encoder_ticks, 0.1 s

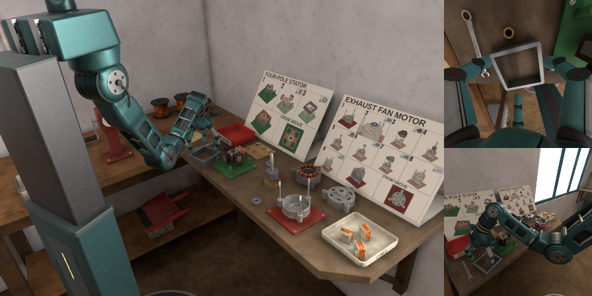R joints -4 20 101 20 -85 153, 529 70 59, 0 0 -100, -81 -59 -1, 100, tips 0 -59 152, 50 29 153, -50 29 153. Torso joints 680. Base. Camera -423 -743 732, 70 53 -49, 56 -82 -9
2003,2275,3195,2278,1076,3785,100,0,-59,152,50,29,153,-50,29,153,680,0,0,2048

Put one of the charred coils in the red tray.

1995,2275,3245,2235,1048,3803,82,0,-54,152,40,23,153,-40,23,153,680,0,0,2048
